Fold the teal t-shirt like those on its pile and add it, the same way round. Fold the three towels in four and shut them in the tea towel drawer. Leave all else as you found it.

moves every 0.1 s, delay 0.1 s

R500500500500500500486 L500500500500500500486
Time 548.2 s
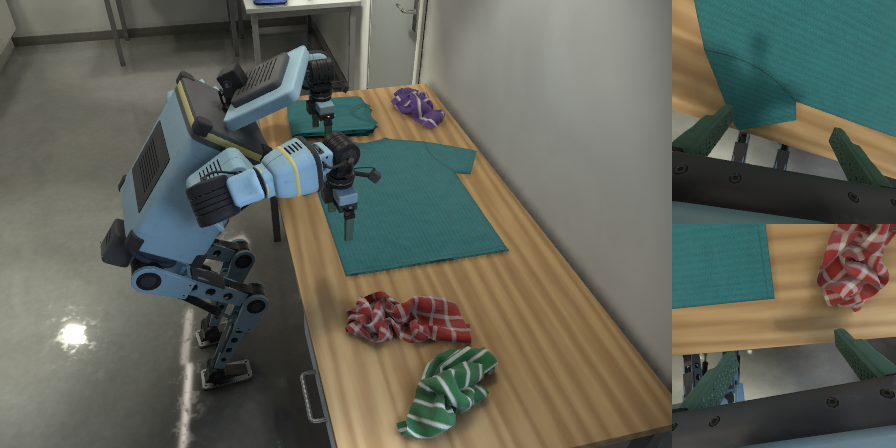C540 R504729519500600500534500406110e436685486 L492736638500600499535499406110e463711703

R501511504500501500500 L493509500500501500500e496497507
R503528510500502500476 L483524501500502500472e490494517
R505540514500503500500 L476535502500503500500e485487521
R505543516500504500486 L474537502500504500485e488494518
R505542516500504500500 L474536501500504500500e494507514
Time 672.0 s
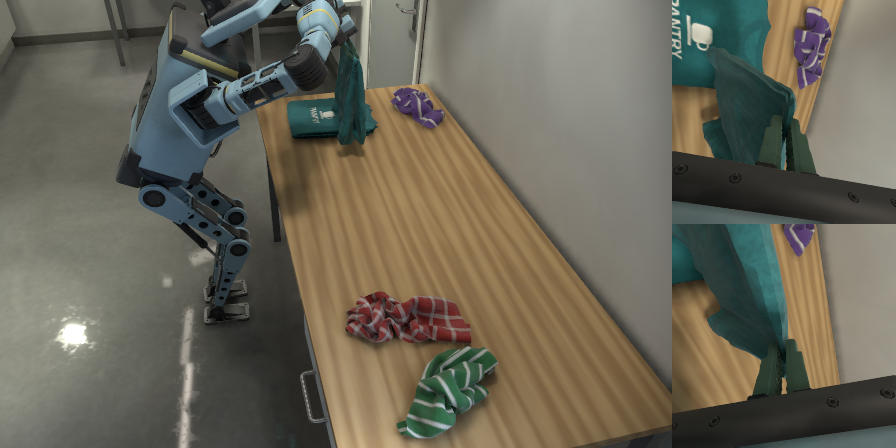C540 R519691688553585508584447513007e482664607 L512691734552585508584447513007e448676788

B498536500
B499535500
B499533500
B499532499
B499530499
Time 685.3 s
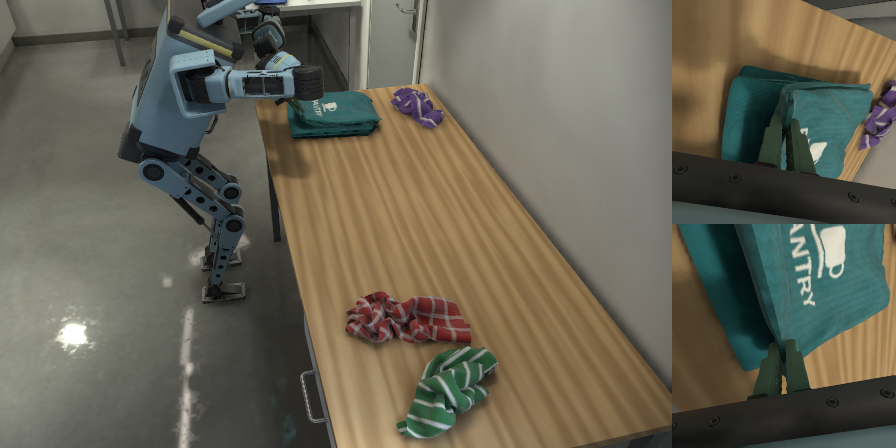C540 R471759720550586508585449513007e481696651 L464759766550586508585449513007e433713839

R494517499500500501500 L495518499499500502500
R496518499500500502500 L496519499
R497519499 L497518500500500501500
R498517499500500501500 L497517500500500501500
R498511499 L499511500
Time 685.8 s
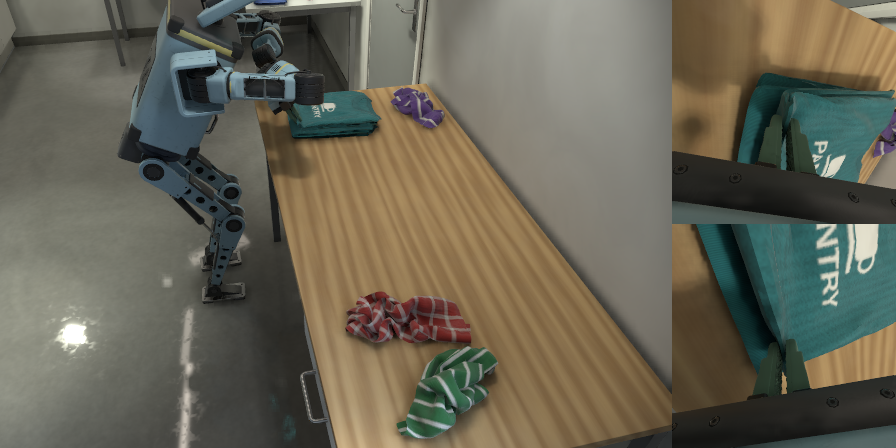C540 R468769719548587507586451513007e482702652 L461769765549587507586451513007e431719839

hold
L500501500
hold
hold
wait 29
R500500500500500501533 L500499500500500501533
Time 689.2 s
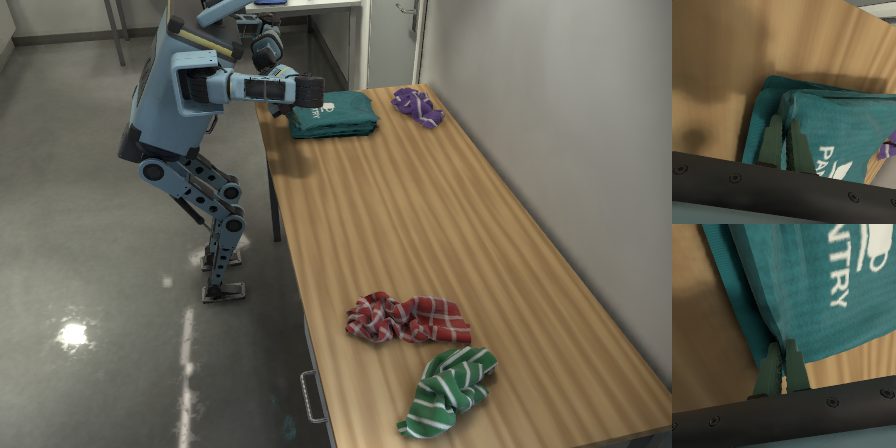C540 R467772719548587507586451513007e482704653 L460772765548587507586451513007e431720839

R497496500499500503500 L497496500500500503500
R495491499499500505528 L495491499499499505527
R495487499499500506500 L494488498499499506500e505487500
R496486499499500507500 L495486498499500507500e504487500
R498486499499500506500 L498486499499500507500e502490502
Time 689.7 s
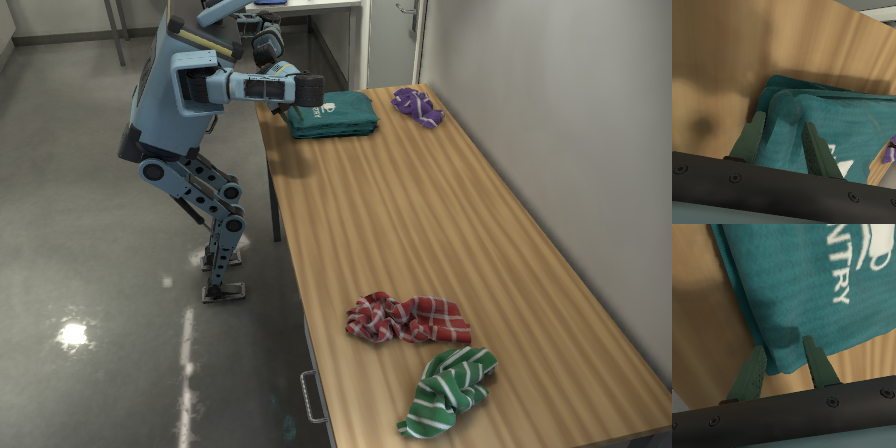C540 R466768719542590507589457514043e482702651 L459768765543590507589457514042e432717838

R500486500499500505503 L500486500499500506504e501491503
R502487501499500505500 L502486501499500504500e501490501
R504486501499500504500 L503486501499500504500
R505486501499500504500 L505486501499500504500
R505487501499500503503 L505487501499500504500
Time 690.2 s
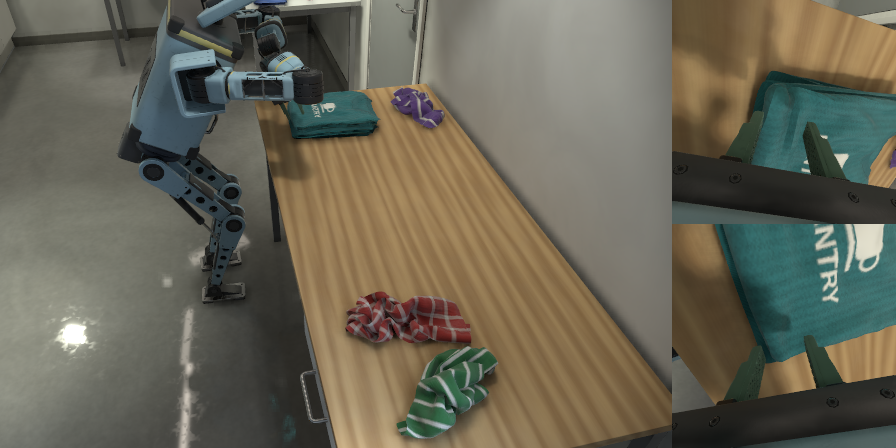C540 R466761719533594505593466514046e481697648 L459761765533594505593466514046e433712839

R505487502499500503500e499488497 L505487501499500503500
R505486501499500504500 L504486501500500503504
R505486501500500504500 L504486501500500503500
R504488501500500503500 L504488501499500503500
R503492501 L503492501499500502500
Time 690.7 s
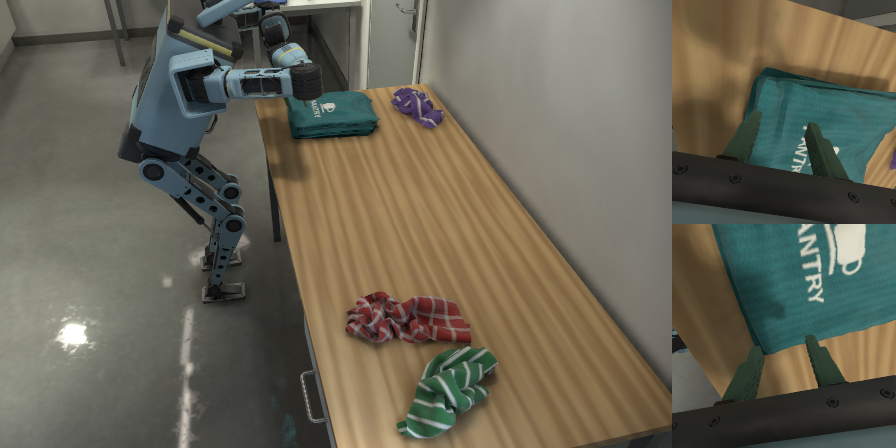C540 R469753720526596504595473515049e480692645 L461753766527596505595472515050e433707839

hold
hold
hold
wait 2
R516502501503507501500 L513501503501500499500
R533504503507513501500 L526502505501501498500
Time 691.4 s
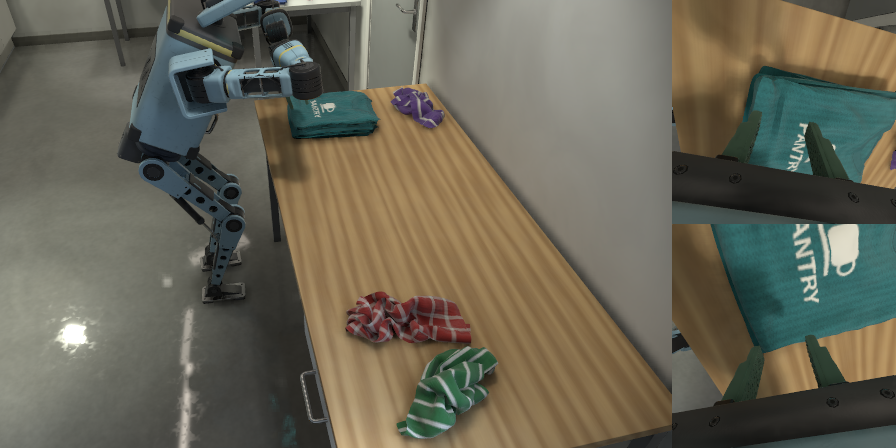C540 R470751720525597504596474514049e480691645 L463751766526597504595474515050e433706839

R541505503508516501500 L532502506500501498500
R541505503508517500497 L531502506500501498500
R540504503509517500500e498506489 L530502506500501497500
R540504503509516500500 L531502506500501497500
R540504503509516500500 L531502506501501497500
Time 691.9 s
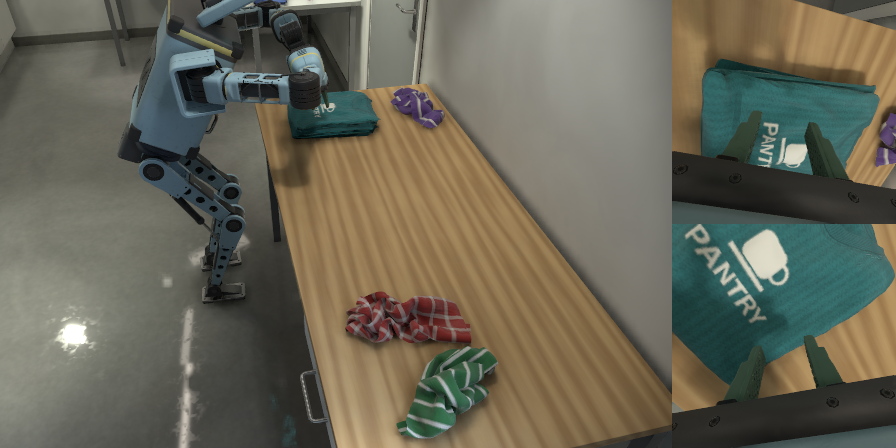C540 R489754721526596510596476484046e479696638 L478753768529596504595471513050e434707838

R540505504509516500500 L531502506501501497500
R540504504509516500500 L531502506500501497500
R540504503508516500500 L531502507500501497500
R540504503508517500497e501506503 L531502506500501497500
R540504503509516500500e501505505 L531501506500501497500e506497494
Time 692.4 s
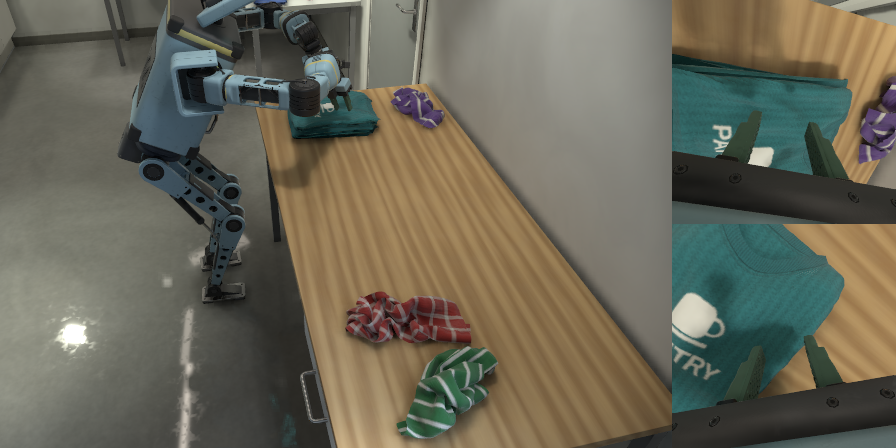C540 R513756722531594517584482449046e479701637 L496754771534594504593465511050e437708835

R540504503509516500500 L531501506501501497500
R540503503509516500500 L531501506501501497500
R540504503509516501500 L530503506500501497500
R540504503509516500500 L531502507500501497500
R540504503508517500497 L531502507500501497500
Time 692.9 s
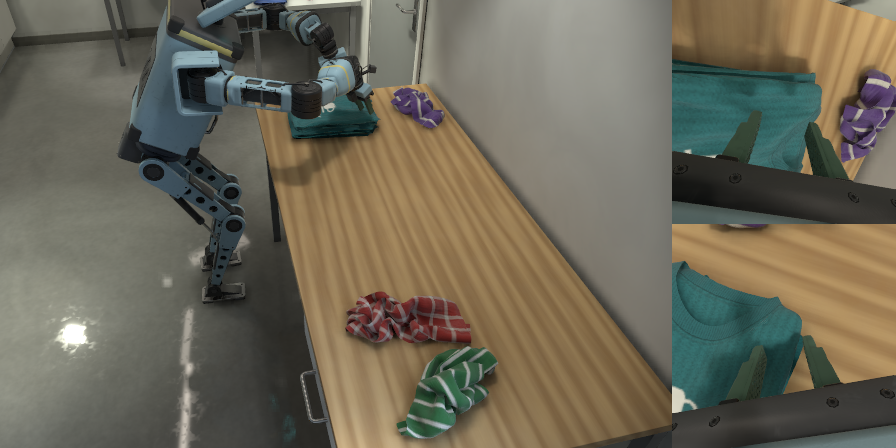C540 R533758723535591522567492426043e480705641 L511755774538592504592461509050e440707830

R537504502508515500500e502503515 L529501505500501497500
R523502501505509500500e501500509 L517501503
L506500501
R500499501
hold
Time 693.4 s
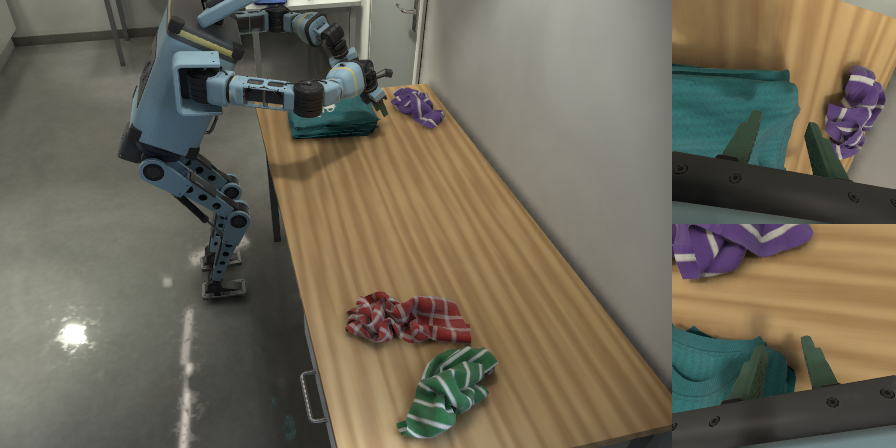C540 R547760723540589524551500414040e481707648 L523756776541591504591458508050e443708826

hold
hold
B502498501
B508493504
B516487508
B525480511
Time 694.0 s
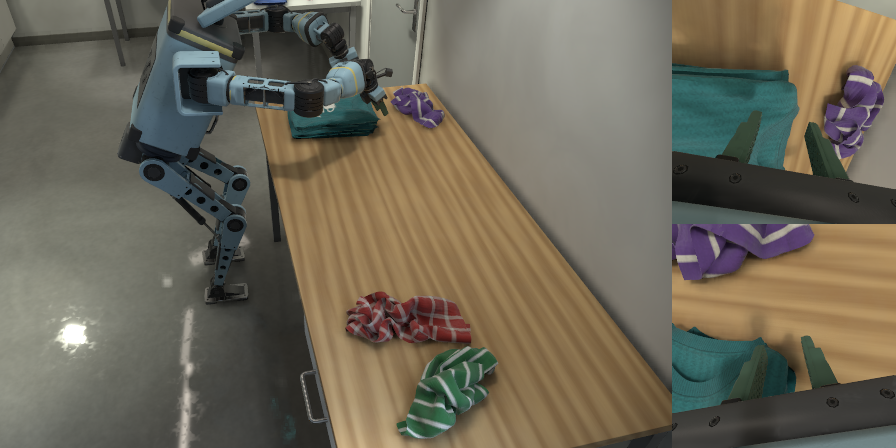C540 R548759724540588524551500414040e483707647 L523755776542591504590458509050e444708826

B532474514
B537470516
B539468518
L500500500 B540467519
B539468518
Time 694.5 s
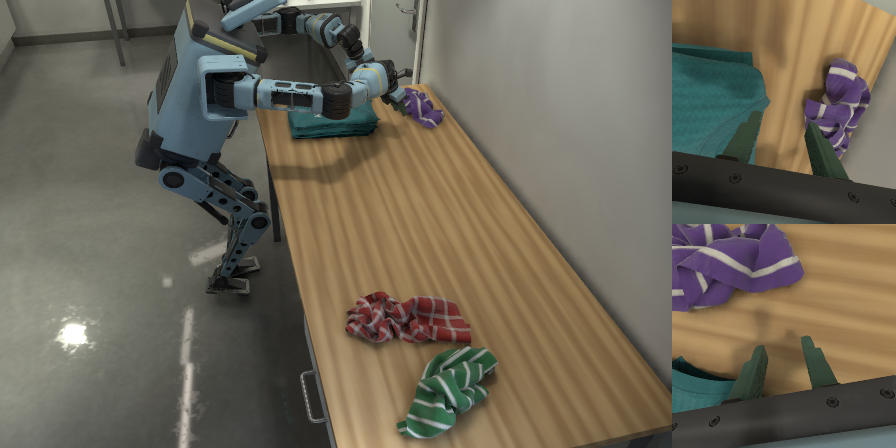C540 R568759723539589526556500417040e506707644 L540756774541591506590458513050e458708820

B535471516
B530475514
B523481511
B516487508
B507494504
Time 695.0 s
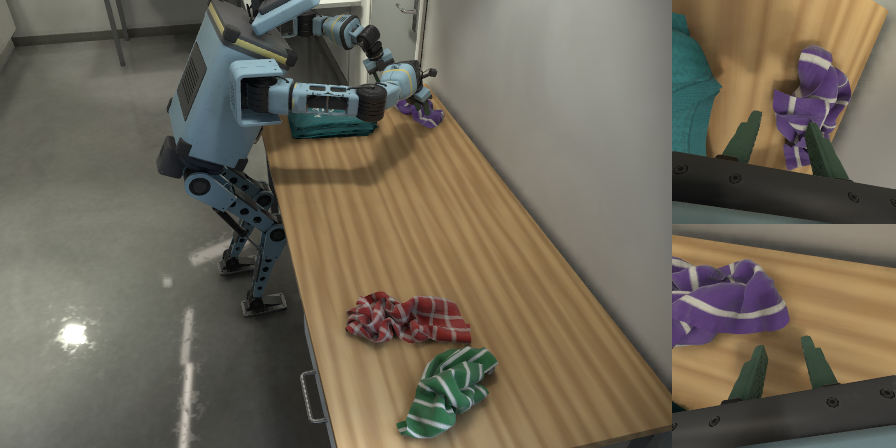C540 R588760724537589528560500420040e531707642 L558756774541591509589458519050e472708814

hold
hold
hold
hold
hold
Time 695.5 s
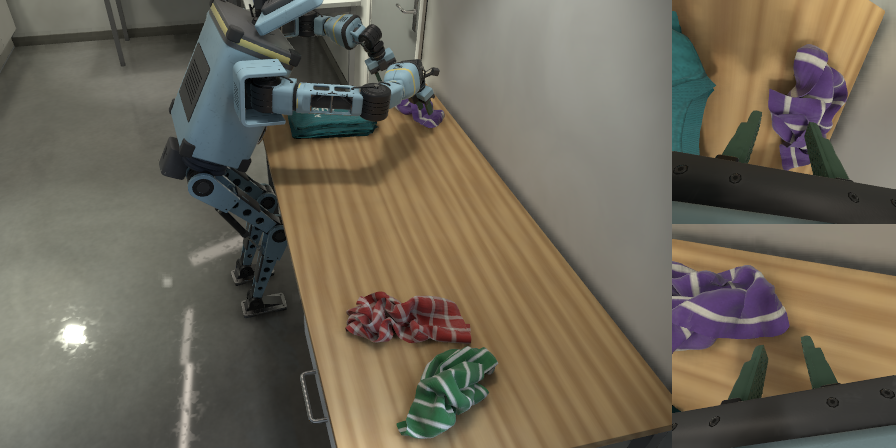C540 R589759725537589528561500421040e533707642 L559756774541591509589458519050e474708814

hold
hold
R501502502 L501502500502507501497
R502504503499499501500 L502505501505514503500
R501506504 L503506501506517503500
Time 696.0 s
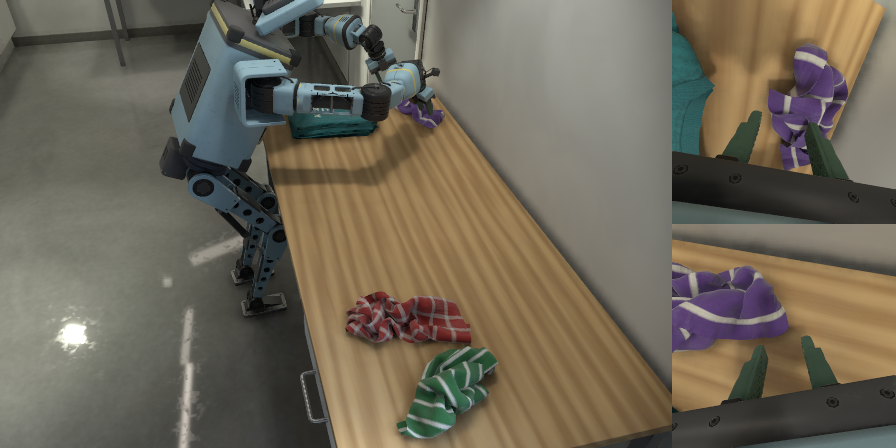C540 R590760725537589528561500421040e533707642 L559756774541591508590458515048e474708814

R501505504499499501500 L503505501506518503500
R502505504499499501500 L503505501506518503500
R502505505 L503505501506517503497
R501505504499498501500 L502506501506517503500
R501505504 L502506501506517503500
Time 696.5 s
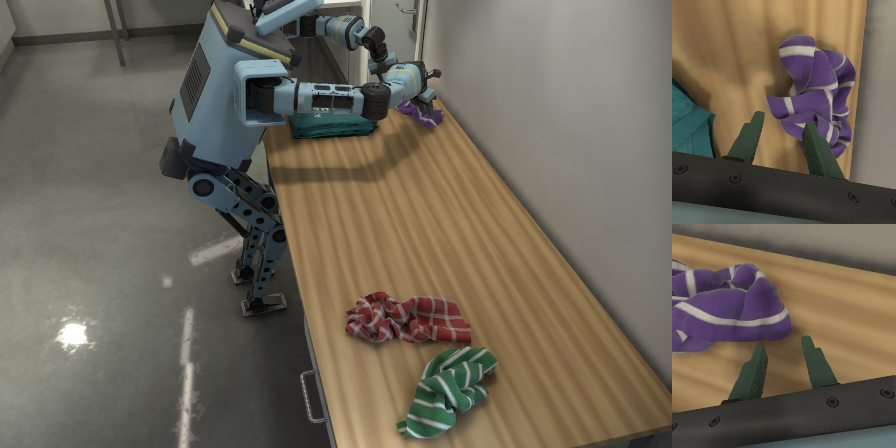C540 R591762728535590528562500422040e533709646 L561759774538592506591464481044e475708813

R502505504 L502506501506517504500
R502505504499499501500 L503505501506517503497
R502505504 L503505501506517503500
R501505504499499501500 L502505501506517503500
R501505504499498501500 L502505501506517503500
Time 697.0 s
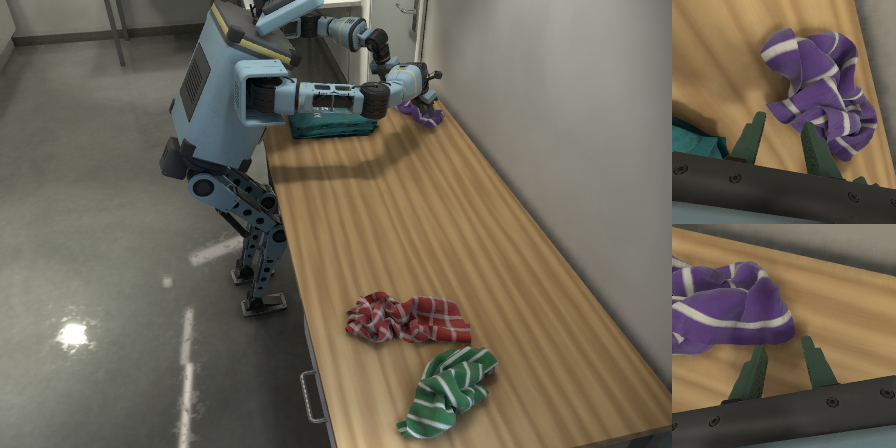C540 R592765730532591527564500423040e533710650 L562762775535594505582473449041e476707811

R502504504 L503505501506517503497
R502505504500499500500 L503506501506517503500
R502505504499499500500 L502506501506517503500
R502506504499499501500 L502507502506517504500
R502507504499499501500 L503507502506517504500
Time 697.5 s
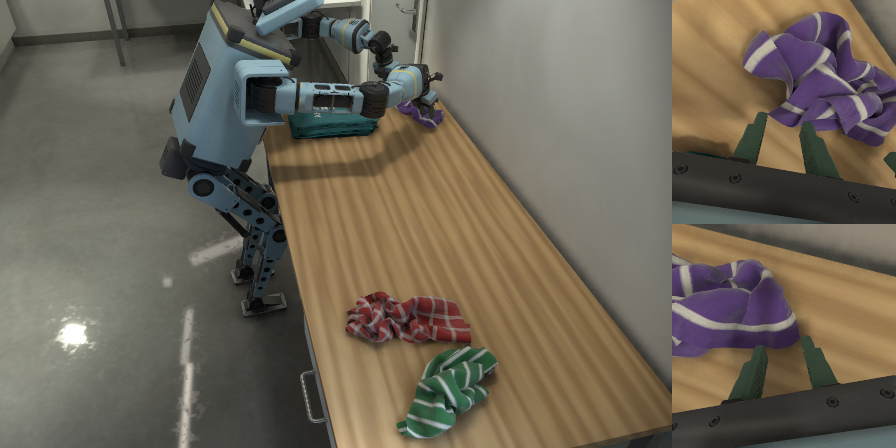C540 R593768732531591527566500425040e532711654 L563765775531595505562484423038e478707809

R502509504 L502510501506517503500
R502511503500499500500 L502513501505518503497
R503514503 L502517501505518503500
R504517504 L502521500504516503500
R503520504 L502525500503512503500
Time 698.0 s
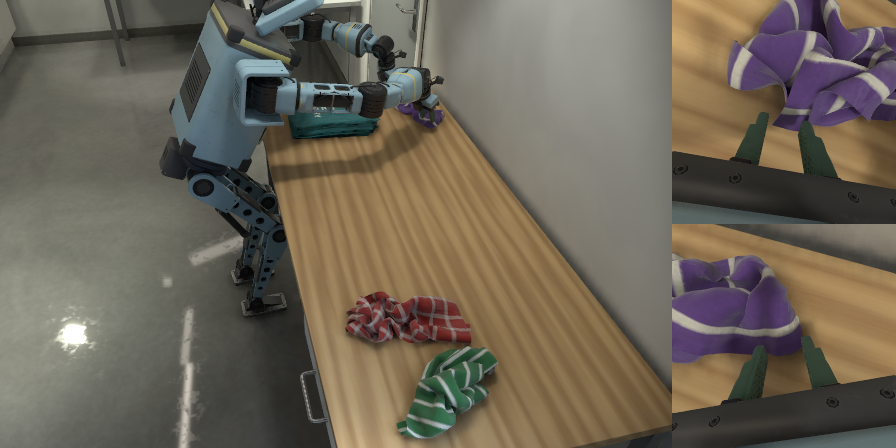C540 R594773734529592527567500426040e531714659 L564772776527596506534496406035e480709805

R503519503 L502524501502508502500
R502512501 L501515500
L500505500
hold
L500500500500500500500
